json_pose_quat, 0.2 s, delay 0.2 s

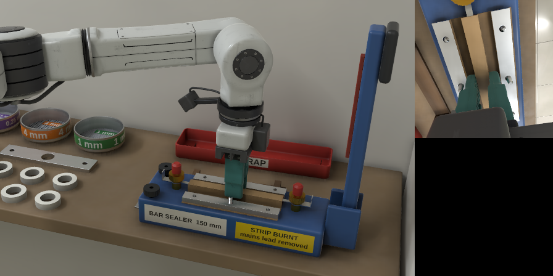R 755 -390 73, 0 0 -100, -98 18 0, 15. Camera -92 -416 618, 88 8 -48, 10 -99 3
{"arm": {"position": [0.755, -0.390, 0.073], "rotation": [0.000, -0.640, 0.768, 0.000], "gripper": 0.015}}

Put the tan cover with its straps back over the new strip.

{"arm": {"gripper": 0.030}}
